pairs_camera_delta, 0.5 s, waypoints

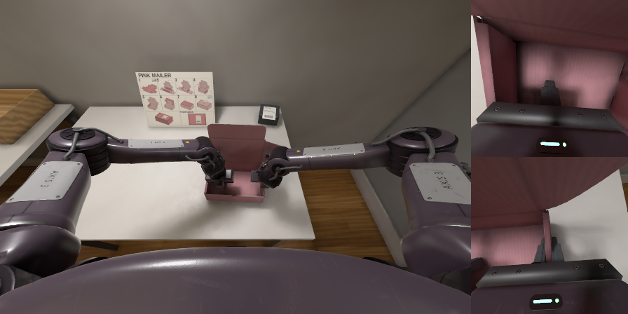R 121 95 736, 3 15 99, 100 4 -3, 8. L -51 125 739, 14 46 88, 99 -4 -14, 0. Base. Head 0 54. Camera 689, 0 -58 -81

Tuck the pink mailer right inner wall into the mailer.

R: position x=-1 y=+17 z=+24 rotation rx=-0.7 ry=-0.3 rz=+0.1 grip=+15 | L: position x=+0 y=+8 z=+10 rotation rx=+0.0 ry=+0.3 rz=-0.1 grip=+1 | base forward=+0 left=+0 turn_left=+0.0 | head pan=+0.4 tilt=+0.1
